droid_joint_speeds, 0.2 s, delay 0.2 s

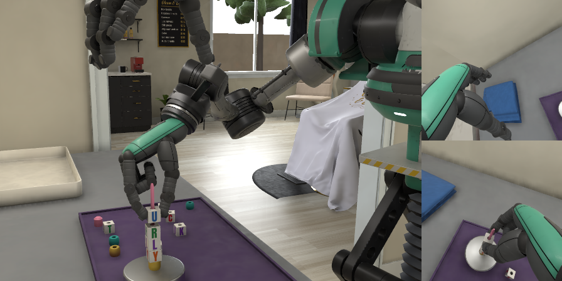R joints 31 45 -33 120 33 -74 67, 504 -140 118, 9 37 -92, 97 -23 0, 5, tips 15 34 125, 16 62 125, 6 45 63, -10 42 56, -22 42 51. L joints 83 7 -49 85 36 -107 50, 554 -13 335, 0 0 -100, -100 0 0, 96, tips 15 12 123, 21 -106 124, 4 -106 125, -13 -107 122, -28 -104 102. Torso joints 305. Camera 742 387 337, -52 -83 -20, -84 53 0

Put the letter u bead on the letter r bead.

[0.00, 0.00, 0.00, 0.00, 0.00, 0.00, 0.00, 1.00, 0.000, 0.000, 0.000, 0.000, 0.000, 0.000, 0.000, 0.000, 0.000, 0.000, 0.000, 0.000, 0.000, 0.000, 0.000, 0.00, 0.00, 0.00, 0.00, 0.00, 0.00, 0.00, 0.00, 0.000, 0.000, 0.000, 0.000, 0.000, 0.000, 0.000, 0.000, 0.000, 0.000, 0.000, 0.000, 0.000, 0.000, 0.000, 0.000]
